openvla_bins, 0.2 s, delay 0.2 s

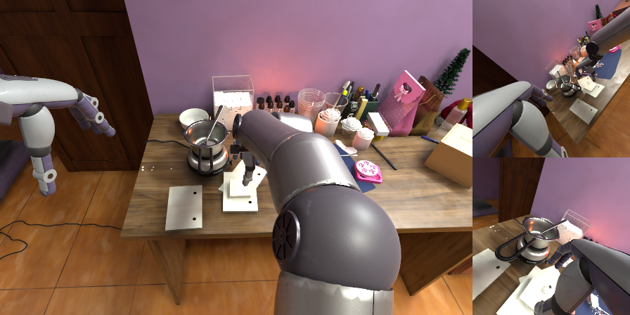R 17 26 715, -19 70 69, -18 -71 68, 76, tips 17 5 137, 27 98 138, 6 98 138, -11 31 88. L -237 -5 401, -2 70 71, -25 69 -68, 106, tips 17 12 136, 28 -115 137, 5 -116 138, -18 -116 134. Camera 634, 2 -70 -71

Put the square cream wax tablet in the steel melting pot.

126 145 143 128 128 128 175 128 125 128 128 128 128 128 128 128 128 128 129 128 128 128 128 128 128 255 128 128 128 128 128 128 128 128 128 128 128 128
